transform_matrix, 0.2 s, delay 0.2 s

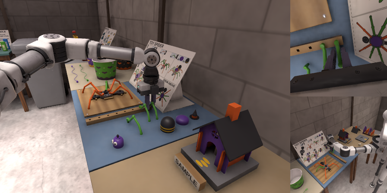R 792 25 33, 0 0 -100, 95 -30 0, 16. Base. Camera 315 -437 414, 62 64 -45, 72 -69 1
matrix: 0.302 0.953 0.003 0.792 0.953 -0.302 -0.003 0.025 -0.002 0.004 -1.000 0.033; gripper: 0.016
base: 0.000 0.000 0.000

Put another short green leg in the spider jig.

matrix: 0.303 0.953 0.003 0.792 0.953 -0.303 -0.002 0.025 -0.001 0.004 -1.000 0.037; gripper: 0.000
